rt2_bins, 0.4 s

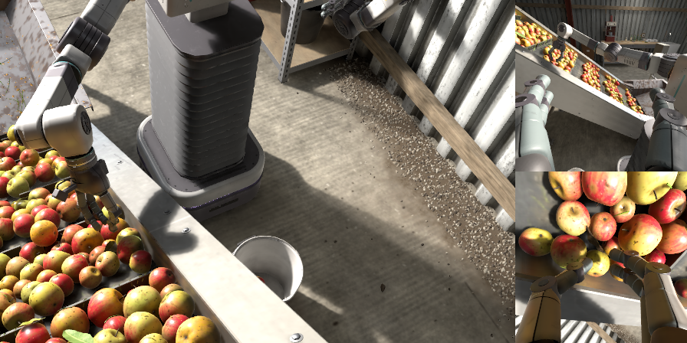R 739 -603 1201, 49 4 -87, -77 -44 -46, 22, tips 0 -20 145, 12 19 147, -12 19 147. L 425 79 1367, -8 -99 -13, -100 9 -3, 126, tips 0 75 145, 12 -74 147, -12 -74 147. Camera 1400 -728 2358, -46 34 -82, 47 87 10

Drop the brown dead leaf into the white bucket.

0 131 128 122 128 128 128 212 128 128 128 128 128 128 128 128 128 128 128 128 128 128 128 0 128 128 128 128 128 128 128 128 128
